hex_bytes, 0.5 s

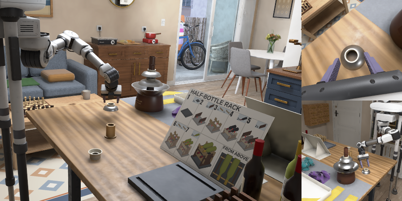R -196 540 1714, -6 80 60, 100 0 10, 65. Base. Camera 598, 2 29 96, 100 -7 0

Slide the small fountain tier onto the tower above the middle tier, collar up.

7FE7EE941800800800B83800800800
